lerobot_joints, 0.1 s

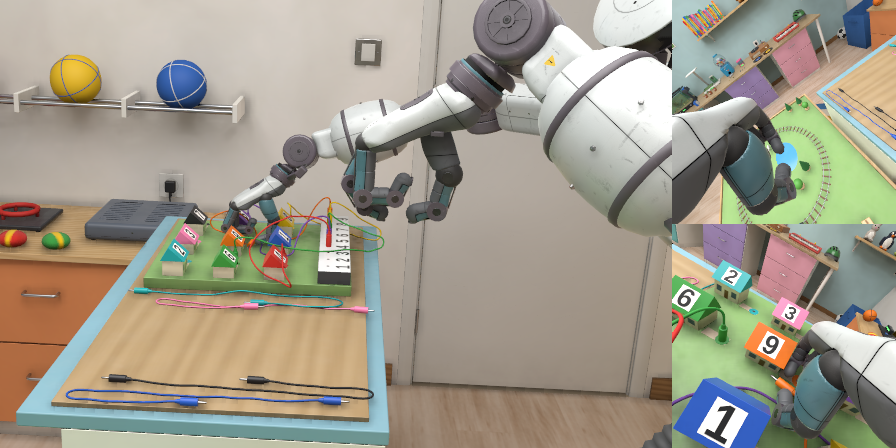R joints 114 60 -105 65 112 -35 -11, 874 -542 39, -2 14 -99, 99 15 0, 10, tips 24 37 134, 26 80 135, 9 54 92. L joints 27 82 38 129 84 -92 34, 519 450 406, 0 0 -100, -100 1 0, 8, tips 24 -39 133, 26 -79 135, 9 -54 93. Torso joints 409. Base. Camera 508 1424 688, 8 -96 -28, -99 -10 5
{"right_j1.pos": 114.4, "right_j2.pos": 59.6, "right_j3.pos": -105.4, "right_j4.pos": 64.7, "right_j5.pos": 111.8, "right_j6.pos": -35.4, "right_j7.pos": -11.4, "right_grip.pos": 8, "right_thumb_x.pos": 23.7, "right_thumb_y.pos": 36.8, "right_thumb_z.pos": 133.6, "right_index_x.pos": 26.1, "right_index_y.pos": 79.7, "right_index_z.pos": 135.3, "right_middle_x.pos": 8.8, "right_middle_y.pos": 54.2, "right_middle_z.pos": 91.7, "left_j1.pos": 27.0, "left_j2.pos": 81.8, "left_j3.pos": 37.9, "left_j4.pos": 129.1, "left_j5.pos": 84.1, "left_j6.pos": -92.3, "left_j7.pos": 33.7, "left_grip.pos": 6, "left_thumb_x.pos": 24.4, "left_thumb_y.pos": -38.5, "left_thumb_z.pos": 132.9, "left_index_x.pos": 26.1, "left_index_y.pos": -78.5, "left_index_z.pos": 135.4, "left_middle_x.pos": 8.5, "left_middle_y.pos": -54.5, "left_middle_z.pos": 92.7, "t1.pos": 409.0, "forward.pos": 0.0, "left.pos": 0.0, "turn_left.pos": 0.0}

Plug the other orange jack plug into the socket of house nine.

{"right_j1.pos": 114.8, "right_j2.pos": 60.0, "right_j3.pos": -106.1, "right_j4.pos": 65.4, "right_j5.pos": 110.7, "right_j6.pos": -34.4, "right_j7.pos": -8.5, "right_grip.pos": 8, "right_thumb_x.pos": 23.8, "right_thumb_y.pos": 37.0, "right_thumb_z.pos": 133.6, "right_index_x.pos": 26.1, "right_index_y.pos": 79.8, "right_index_z.pos": 135.3, "right_middle_x.pos": 8.8, "right_middle_y.pos": 54.6, "right_middle_z.pos": 92.3, "left_j1.pos": 27.0, "left_j2.pos": 81.8, "left_j3.pos": 37.9, "left_j4.pos": 129.1, "left_j5.pos": 84.1, "left_j6.pos": -92.3, "left_j7.pos": 33.7, "left_grip.pos": 6, "left_thumb_x.pos": 24.0, "left_thumb_y.pos": -38.1, "left_thumb_z.pos": 133.2, "left_index_x.pos": 25.8, "left_index_y.pos": -78.6, "left_index_z.pos": 135.5, "left_middle_x.pos": 8.5, "left_middle_y.pos": -54.9, "left_middle_z.pos": 91.9, "t1.pos": 409.0, "forward.pos": 0.1, "left.pos": -0.2, "turn_left.pos": 0.0}
